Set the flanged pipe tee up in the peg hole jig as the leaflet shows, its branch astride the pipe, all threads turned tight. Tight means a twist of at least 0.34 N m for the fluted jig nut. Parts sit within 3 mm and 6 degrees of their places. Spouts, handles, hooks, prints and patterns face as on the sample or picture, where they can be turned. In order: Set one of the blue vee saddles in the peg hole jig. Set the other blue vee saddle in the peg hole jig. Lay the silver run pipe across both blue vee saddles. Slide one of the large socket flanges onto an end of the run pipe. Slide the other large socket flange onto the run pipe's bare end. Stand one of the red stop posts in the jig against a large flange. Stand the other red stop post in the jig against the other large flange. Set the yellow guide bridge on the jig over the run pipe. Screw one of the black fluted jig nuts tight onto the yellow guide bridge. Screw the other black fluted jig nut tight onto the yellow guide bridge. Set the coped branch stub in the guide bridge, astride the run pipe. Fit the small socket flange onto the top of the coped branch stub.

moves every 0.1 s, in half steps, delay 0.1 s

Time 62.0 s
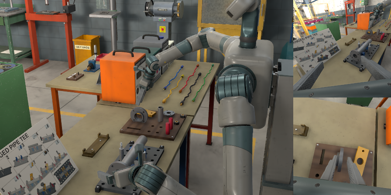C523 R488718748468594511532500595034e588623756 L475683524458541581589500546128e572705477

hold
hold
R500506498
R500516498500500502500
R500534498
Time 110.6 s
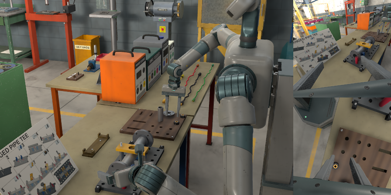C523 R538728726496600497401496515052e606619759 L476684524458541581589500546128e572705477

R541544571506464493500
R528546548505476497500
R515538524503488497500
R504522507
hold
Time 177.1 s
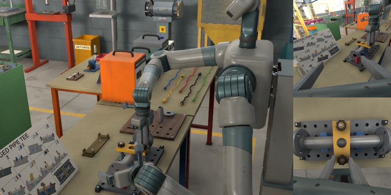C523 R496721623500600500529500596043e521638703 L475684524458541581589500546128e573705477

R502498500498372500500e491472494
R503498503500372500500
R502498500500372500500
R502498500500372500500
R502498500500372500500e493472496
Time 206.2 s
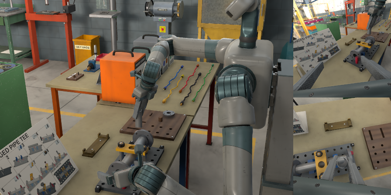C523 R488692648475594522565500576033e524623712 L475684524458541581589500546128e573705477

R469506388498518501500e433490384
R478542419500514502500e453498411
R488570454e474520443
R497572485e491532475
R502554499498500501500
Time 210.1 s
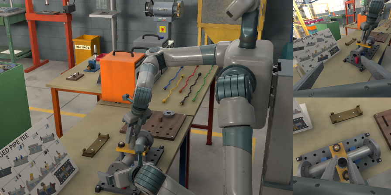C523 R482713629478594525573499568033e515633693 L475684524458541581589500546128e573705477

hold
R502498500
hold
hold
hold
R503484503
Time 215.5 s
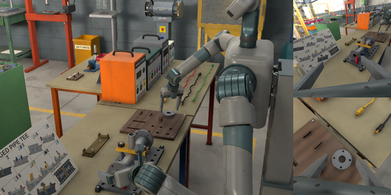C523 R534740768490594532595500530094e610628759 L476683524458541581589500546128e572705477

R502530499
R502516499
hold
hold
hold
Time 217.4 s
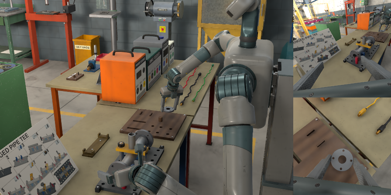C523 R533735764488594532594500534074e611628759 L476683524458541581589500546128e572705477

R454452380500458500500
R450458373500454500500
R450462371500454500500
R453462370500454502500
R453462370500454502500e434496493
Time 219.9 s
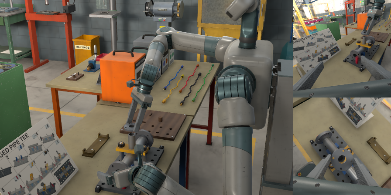C523 R483697628469594485457500590074e528613718 L475684524458541581589500546128e572705477

hold
hold
hold
hold
hold
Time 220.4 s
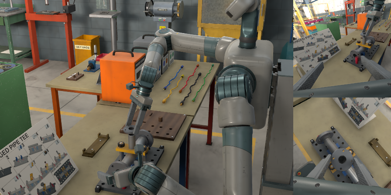C523 R483699627469594485456500590074e527615716 L475684524458541581589500546128e572705477

hold
R503496505
hold
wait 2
R504498501
R504502501
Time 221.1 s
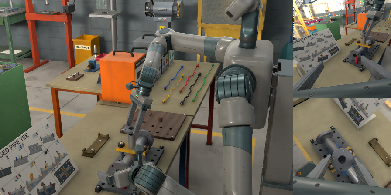C523 R483699627469594485456500590074e527615716 L475684524458541581589500546128e572705477

R505506503500498502500
R503508503
R503510503
R504510501
R504510501
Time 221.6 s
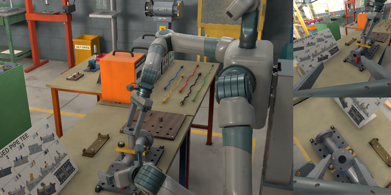C523 R483701627469594484455500589074e527616717 L475684524458541581589500546128e572705477

R504510501
R504510501
R504510501
R502510500
R501510502
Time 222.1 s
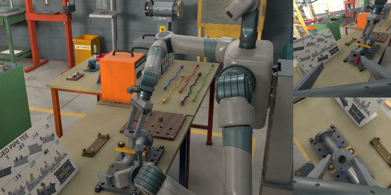C523 R483704627469594485455500589074e527619717 L475684524458541581589500546128e572705477

R501508502
R503504503
hold
hold
R504502501500500500514
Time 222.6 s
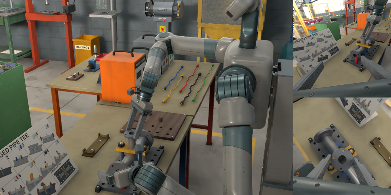C523 R483705627469594484455500589074e527620717 L475684524458541581589500546128e572705477

hold
R502500500
hold
R502492500
R504484501
R503468503
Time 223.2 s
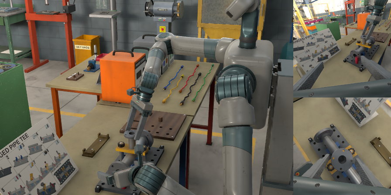C523 R483705627469594484455500589088e527620717 L475684524458541581589500546128e572705477

R505448503e504458507
R515428508
R530412513
R541412520500500500540
R544420523
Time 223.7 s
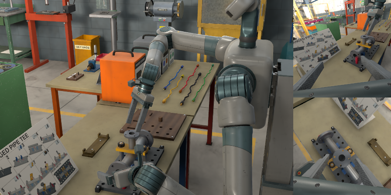C523 R485694628469594484455500589088e529612719 L475684524458541581589500546128e573705477

R541438520e526454522
R531458516
R519476508
R509488504
hold
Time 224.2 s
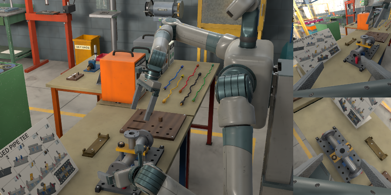C523 R492681632469594484455500589128e534602723 L475684524458541581589500546128e573705477

hold
hold
hold
hold
hold
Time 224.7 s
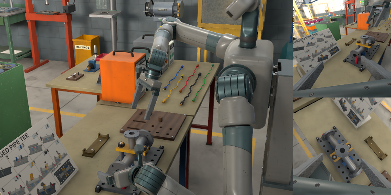C523 R493681632469594484455500589128e534602724 L475684524458541581589500546128e573705477

hold
hold
hold
hold
hold
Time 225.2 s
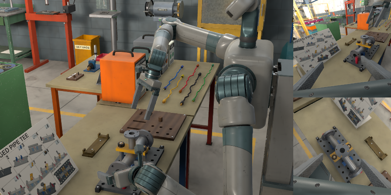C523 R493681632469594484455500589128e534602724 L475684524458541581589500546128e573705477

done
